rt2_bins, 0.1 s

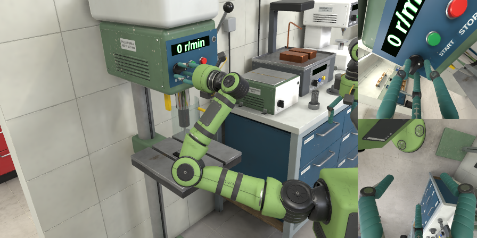R 287 0 251, 0 0 -100, 0 100 0, 102. L 396 518 410, 71 71 1, 62 -61 -50, 33. Camera -647 438 727, 90 9 -43, 6 -100 -7

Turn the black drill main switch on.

0 128 128 128 128 128 128 0 128 128 128 128 128 128 159
